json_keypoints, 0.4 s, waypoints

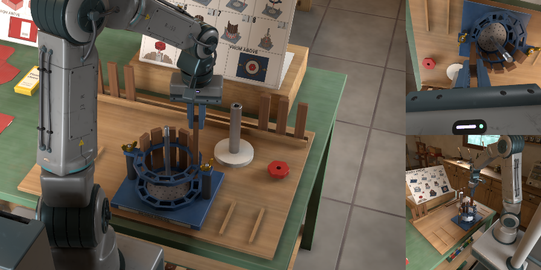R 438 -101 245, 0 1 -100, -26 97 1, 11. Base. Camera -614 -482 1186, 71 25 -66, 33 -94 1
{"arm": {"points": [437.9, -101.4, 365.1, 442.2, -115.5, 245.0, 434.2, -85.7, 245.2]}, "base": [0.0, 0.0, 0.000]}

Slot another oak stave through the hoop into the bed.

{"arm": {"points": [437.7, -101.3, 309.4, 440.7, -110.2, 189.4, 435.5, -90.9, 189.4]}}
